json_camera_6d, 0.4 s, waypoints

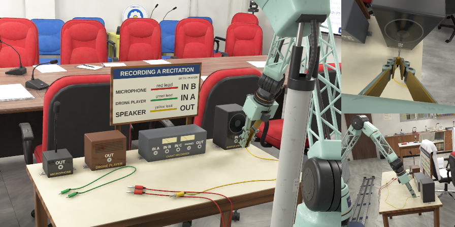R 342 128 2068, -22 77 59, 89 -9 45, 13. Base. Camera 780, 5 -95 -29
{"arm": {"position": [0.342, 0.128, 2.068], "rotation": [-0.400, -0.626, 0.670, 0.890, -0.092, 0.446], "gripper": 0.013}, "base": [0.000, 0.000, 0.000]}

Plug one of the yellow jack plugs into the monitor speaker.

{"arm": {"position": [0.336, 0.124, 2.081], "rotation": [-0.405, -0.622, 0.670, 0.890, -0.099, 0.445], "gripper": 0.000}, "base": [0.000, 0.000, 0.000]}
